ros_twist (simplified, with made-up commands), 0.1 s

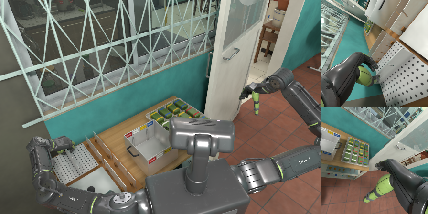R 345 -400 450, 0 0 -100, 100 0 0, 96, tips 15 -12 123, 21 106 124, 4 106 125, -13 107 122, -28 104 102. L 601 471 131, 36 8 -93, -37 93 -6, 17, tips 15 -31 124, 23 -64 126, 6 -63 125, -10 -40 66, -21 -39 59. Base. Camera -328 207 1089, 75 -21 -62, -28 -96 -1

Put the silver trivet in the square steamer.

right_twist: {linear: {x: 0.000, y: 0.000, z: 0.000}, angular: {x: 0.00, y: 0.00, z: 0.00}}
right_gripper: {position: 0.096}
right_thumb: {thumb_x: 0.000, thumb_y: 0.000, thumb_z: 0.000}
right_index: {index_x: 0.000, index_y: 0.000, index_z: 0.000}
right_middle: {middle_x: 0.000, middle_y: 0.000, middle_z: 0.000}
right_ring: {ring_x: 0.000, ring_y: 0.000, ring_z: 0.000}
right_little: {little_x: 0.000, little_y: 0.000, little_z: 0.000}
left_twist: {linear: {x: 0.003, y: -0.014, z: -0.020}, angular: {x: -0.03, y: -0.07, z: -0.09}}
left_gripper: {position: 0.018}
left_thumb: {thumb_x: 0.000, thumb_y: 0.000, thumb_z: 0.000}
left_index: {index_x: 0.000, index_y: 0.000, index_z: 0.000}
left_middle: {middle_x: 0.000, middle_y: 0.000, middle_z: 0.000}
left_ring: {ring_x: 0.000, ring_y: 0.000, ring_z: 0.000}
left_little: {little_x: 0.000, little_y: 0.000, little_z: 0.000}
cmd_vel: {linear: {x: 0.000, y: 0.000}, angular: {z: 0.00}}
